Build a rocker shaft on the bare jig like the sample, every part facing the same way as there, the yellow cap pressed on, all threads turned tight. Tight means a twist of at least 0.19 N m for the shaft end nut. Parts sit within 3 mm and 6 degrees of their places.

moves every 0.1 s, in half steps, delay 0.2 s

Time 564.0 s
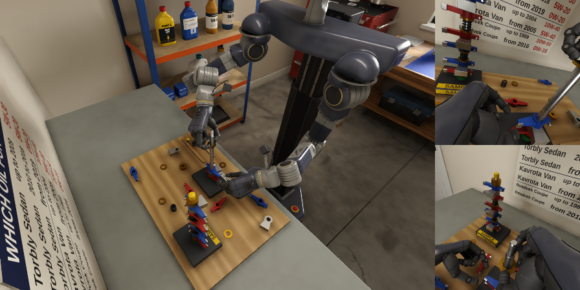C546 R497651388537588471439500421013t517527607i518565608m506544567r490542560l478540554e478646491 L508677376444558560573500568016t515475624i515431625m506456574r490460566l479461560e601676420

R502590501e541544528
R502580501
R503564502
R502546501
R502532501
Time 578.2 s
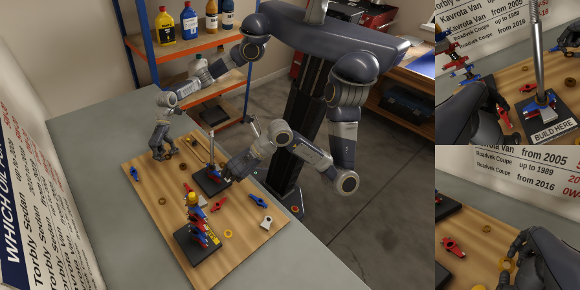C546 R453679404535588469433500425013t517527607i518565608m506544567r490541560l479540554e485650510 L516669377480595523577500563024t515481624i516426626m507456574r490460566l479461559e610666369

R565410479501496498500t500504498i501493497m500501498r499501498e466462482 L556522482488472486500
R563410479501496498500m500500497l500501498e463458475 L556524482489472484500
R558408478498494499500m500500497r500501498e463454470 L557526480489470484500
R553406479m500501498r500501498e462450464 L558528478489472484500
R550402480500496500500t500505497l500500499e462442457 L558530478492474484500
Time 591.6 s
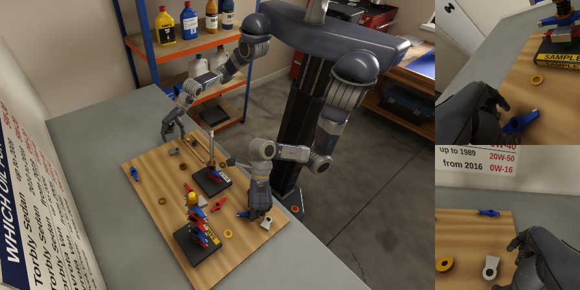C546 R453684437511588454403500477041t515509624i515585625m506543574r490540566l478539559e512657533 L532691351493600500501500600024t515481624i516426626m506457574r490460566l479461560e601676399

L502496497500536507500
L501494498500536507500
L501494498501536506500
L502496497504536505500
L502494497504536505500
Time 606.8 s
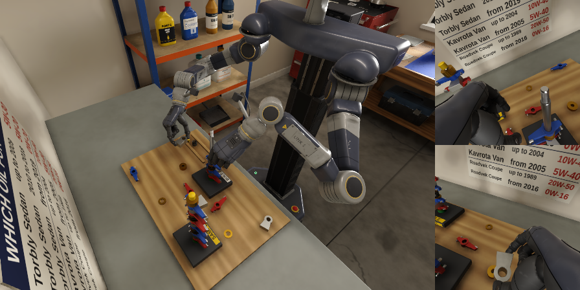C546 R466666416532588465426500433030t515516624i515576625m506545563r490542556l478542550e488644526 L503647373484596523582500557025t516481624i515426625m506457574r490460566l479461560e591640343

R529450461498464499500 L499548477488534496500
R526450462500462500500 L501550478488534496500
R526450462500462500500 L501552481487534498500
R526448462500464500500 L501554481487534498500
R523446462500464500500 L500556483487534498500e516504502
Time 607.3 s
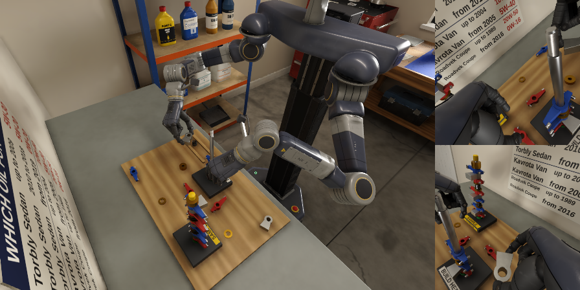C546 R474651404542588480458500409030t515516624i515576625m506545563r490542556l478542550e474631512 L503662365496599515597500525025t516481624i515426625m506457574r490460566l479461560e600643344

R523444462498462499500 L501556481486534499500
R524442461498462499500 L503558480484534501500
R524440461500464500500 L503560480486532502500
R524438461500464500500e483450423 L505554479490524500500
R527438460500464500500t500512498r500501500e489450420 L506540482494514501500
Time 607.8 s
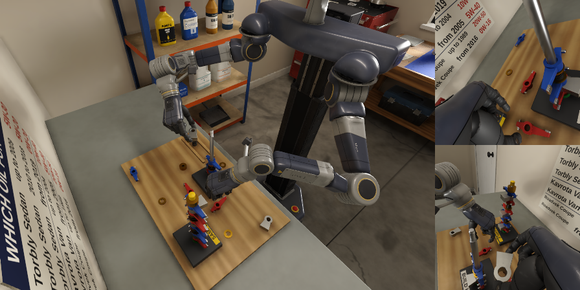C546 R480637395547588495488500401030t515516624i515576625m506545563r490542556l478542550e468623498 L503676359500600504600500496025t516481624i515426625m506457574r490460566l479461560e604645345

R535440459500464500500e497454416 L504520488496506502500
R543450459500468500500e504460421 L502506497499502502500
R542466467498480499500e506472442
R535482476498490499500
R520494490
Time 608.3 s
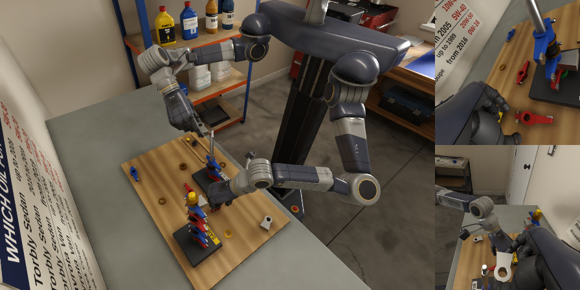C546 R489622384546588510520500402030t515515624i515576625m506545563r490543556l478542550e466611476 L504684356500600500599500486025t516481624i515426625m506457574r490460566l479461560e606647347

hold
hold
L500498503
hold
hold
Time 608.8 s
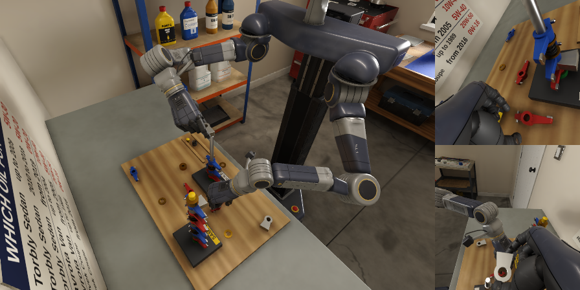C546 R492621382546588511523500403030t515515624i515576625m506545563r490543556l478542550e467609472 L504684356500600500599500486025t516481624i515426625m506457574r490460566l479461560e606647347

L500498503
R502498504
L500498503
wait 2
R514502511
R524504518
R525506521
R520506517
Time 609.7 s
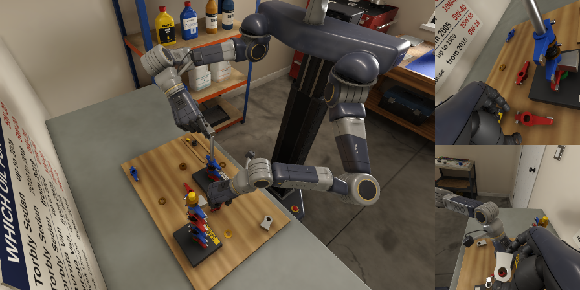C546 R493621383546588511523500403030t515515624i515576625m506545563r490543556l478542550e466610472 L504684356500600500599500486025t516481624i515426625m506457574r490460566l479461560e606647347

R511508508
R503512502
R500518503
R500524503502498501500
R503526502500494500500
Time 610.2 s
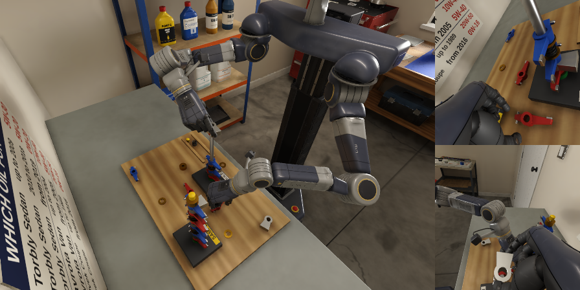C546 R497624386546588510523500403030t515515624i515576625m506545563r490543556l478542550e466614476 L504684356500600500599500486025t516481624i515426625m506457574r490460566l479461560e606647347

R504528501500486500500
R504540501499478502500e506512482
R504554501499472502500e508516479
R504562501500468500500e513522470
R506566502500464500500e516524462
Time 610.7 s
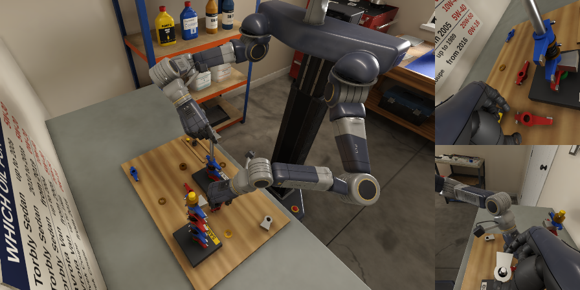C546 R498634386544588516535500406030t515515624i515576625m506545563r490543556l478542550e468618473 L504684356500600500599500486025t516481624i515426625m506457574r490460566l479461560e606647347

R506568502500464500500e516518462
R506566502500464500500
R506562502499466502500
R508558503499470502500
R505544504500480500500
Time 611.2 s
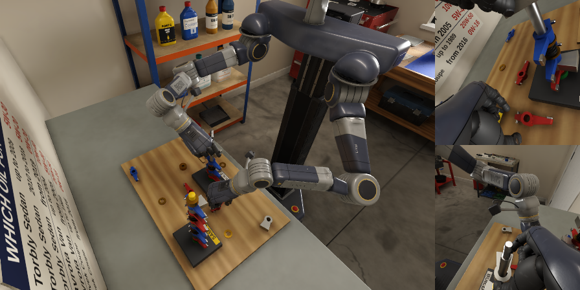C546 R498650386538588529561500421030t515515624i515576625m506545563r490543556l478542550e471622465 L504684356500600500599500486025t516481624i515426625m506457574r490460566l479461560e606647347

R503530502500490500500
R502514501
R500502503
hold
hold
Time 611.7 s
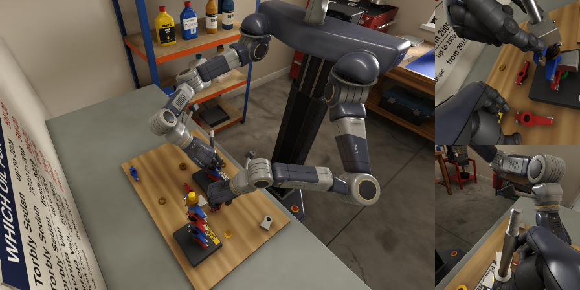C546 R499661387532588535573500432030t514515624i515576625m506545563r490543556l478542550e475626459 L504684356500600500599500486025t516481624i515426625m506457574r490460566l479461560e606647347

Rt501510499i501491498
Rt500503500i500497500
Rt500499500i500501500
Rt500498500i500502500
Rt500497500i500503500
Rt500496500i500504500
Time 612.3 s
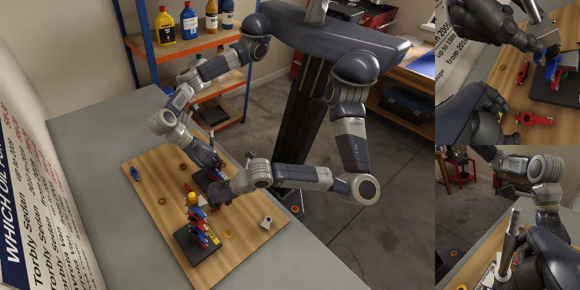C546 R499661387532588534573500432032t514514624i515577626m506545563r490543556l478542550e475626460 L504684356500600500599500486025t516481624i515426625m506457574r490460566l479461560e606647347

Rt500494500i500507500m500499505r500498503l500498504
Rt500496500m500498507r500499503l500499503
Rt501498500m500499508r500498506l501498506
Rm500500506r500499504l501499503
Rm500501504
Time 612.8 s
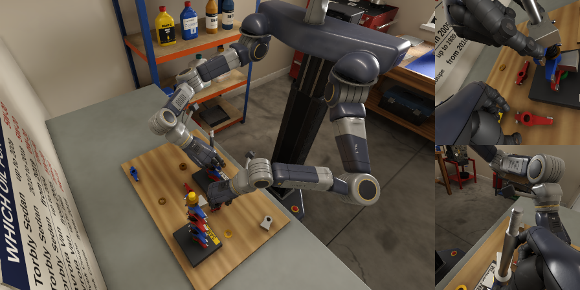C546 R499661387532588534573500432041t514508624i515585625m506543568r490542559l478540553e475626460 L504684356500600500599500486025t516481624i515426625m506457574r490460566l479461560e606647347

R500490503r500500502l500500502
R500480503500502500500m500500501r500500502
R499476504500514500500m500500501r500500502
R498480506500528500500r500500502l501500502e484500538
R497488508500536500500
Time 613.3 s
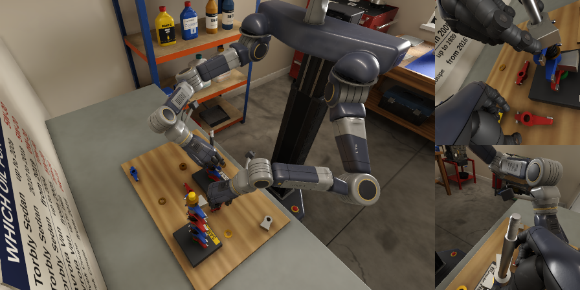C546 R499658387534588533570500429041t515508624i515585625m506543574r490541564l478539558e474625461 L504684356500600500599500486025t516481624i515426625m506457574r490460566l479461560e606647347

R497494508500536500500
R498498506498536499500r500499501
R498500506500536500500
R498500506500536500500
R500500507500536500500
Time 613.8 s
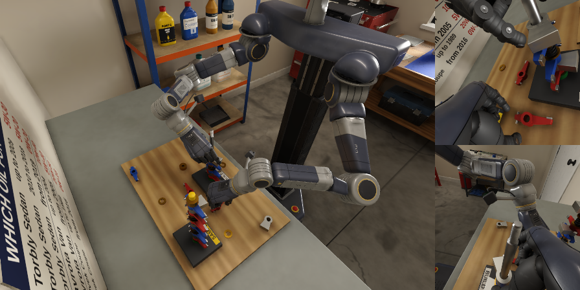C546 R498656387543588520542500409041t515508624i515585625m506544574r490540566l479539559e471629475 L504684356500600500599500486025t516481624i515426625m506457574r490460566l479461560e606647347

R498500509500536500500e498510546
R497500508500536500500
R498500506500536500500
R500500507500536500500
R500500507500536500500
